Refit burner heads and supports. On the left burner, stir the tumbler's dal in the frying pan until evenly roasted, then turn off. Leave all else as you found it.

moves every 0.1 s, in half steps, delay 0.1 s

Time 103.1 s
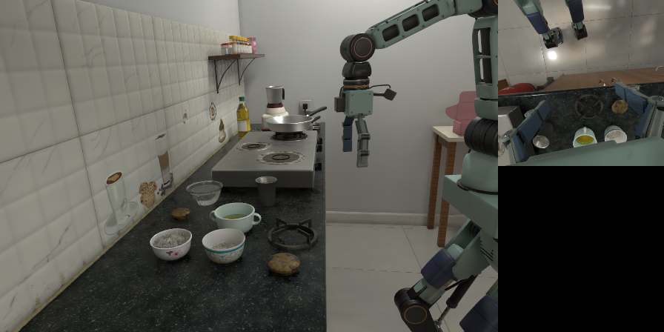C517 R567562474499600500498500400138e652467484

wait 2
R500502500e498494500
Re496486499
Re494480499
Re491476498
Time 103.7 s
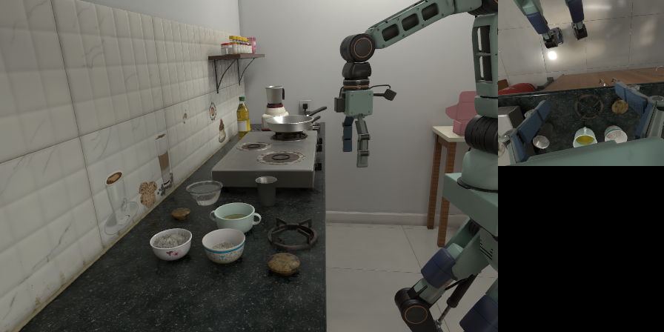C517 R567562474499600500498500400138e651466484

Re491472498
Re489468498
Re485464499
Re485462497
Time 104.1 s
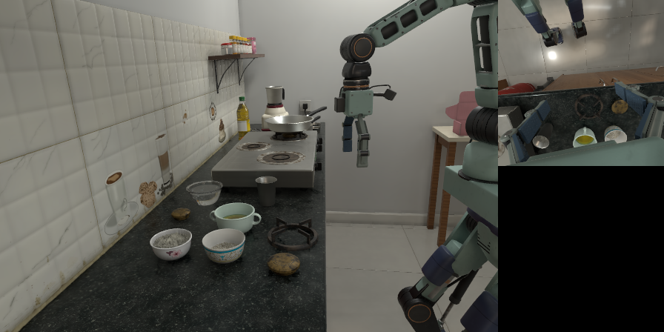C517 R567562474499600500498500400138e649460484

Re485462497
Re483462497
Re483462497
R502500500e483464495
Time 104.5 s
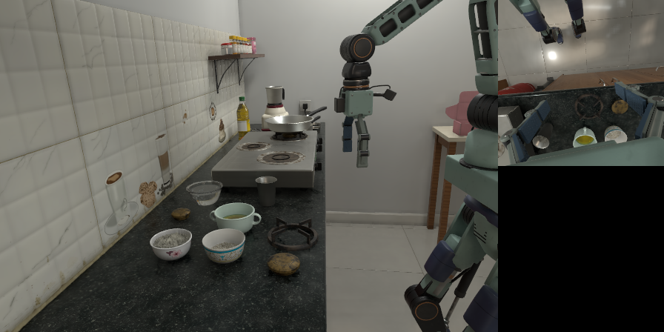C517 R567562474499600500498500400138e645452483

Re483466497
Re485470497
R500498502e487476498
R500498500e489482498
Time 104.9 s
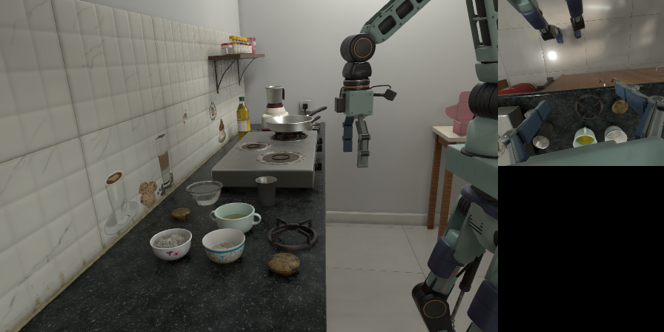C517 R567562474499600500498500400138e641445482

Re492486500
R500498500
hold
hold
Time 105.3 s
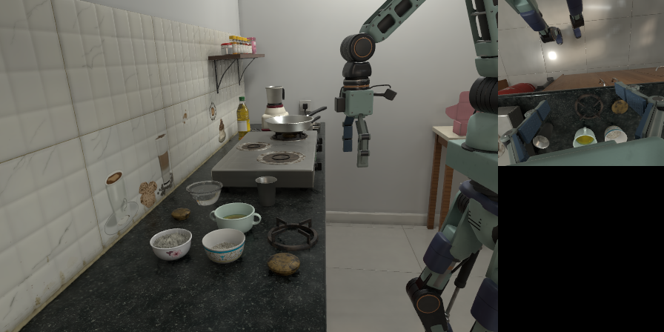C517 R567562474499600500498500400138e639442482

hold
B502499499
R500500500 B510495493
B523489483
B537482472
